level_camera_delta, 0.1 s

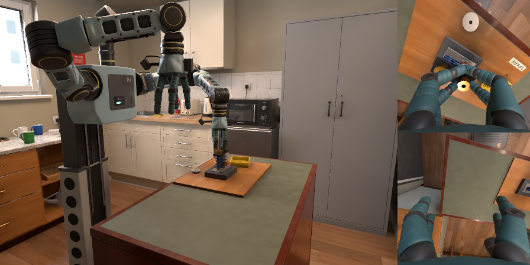R -67 53 701, 0 100 0, 27 0 96, 112, tips 19 -66 131, 19 66 131, -19 66 131, -19 -66 131. L 86 262 1111, 0 100 0, -6 0 100, 0, tips 18 7 126, 19 -3 124, -19 -17 130, -19 16 131. Base. Camera 1253, 0 18 98, 100 1 0

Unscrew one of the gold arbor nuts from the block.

R500500500 L500500501500506500500t500508503i500491503m500507497r500493496 B500500500
